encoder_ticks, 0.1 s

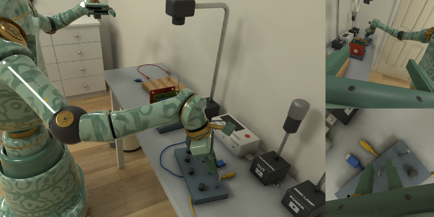R joints 51 55 -23 67 70 -91 -123, 585 -601 61, 35 -27 -90, -58 -81 1, 24. L joints 34 61 -7 115 -59 75 -74, 429 206 328, 7 -100 -7, -100 -7 7, 110. Torso joints 270. Base. Camera 258 -960 558, 33 76 -55, 92 -38 4
2627,2669,1785,2808,2845,1016,644,24,2432,2742,1973,3359,1374,2903,1208,110,270,0,0,2048

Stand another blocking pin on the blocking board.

2627,2669,1785,2808,2845,1016,644,0,2432,2742,1973,3359,1373,2903,1208,110,270,0,0,2048
